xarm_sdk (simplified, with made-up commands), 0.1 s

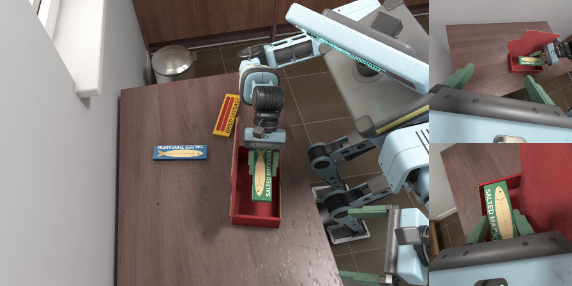R 479 147 106, 16 63 -76, 97 -25 0, 55. L 390 448 330, 64 -36 -68, -46 -89 5, 110. Base. Camera 631 621 974, -3 -56 -82, -99 14 -6
right.set_servo_cartesian([479.0, 147.1, 105.8, -179.9, -40.6, 75.7])
right.set_gripper_position(422)
left.set_servo_cartesian([389.8, 448.4, 330.1, 175.9, -47.0, -24.1])
left.set_gripper_position(850)
base.move(0.0, 0.0, 0.0)

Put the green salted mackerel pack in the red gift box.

right.set_servo_cartesian([480.1, 147.1, 104.0, -179.9, -40.6, 75.7])
right.set_gripper_position(406)
left.set_servo_cartesian([389.7, 448.3, 330.1, 175.9, -47.0, -24.1])
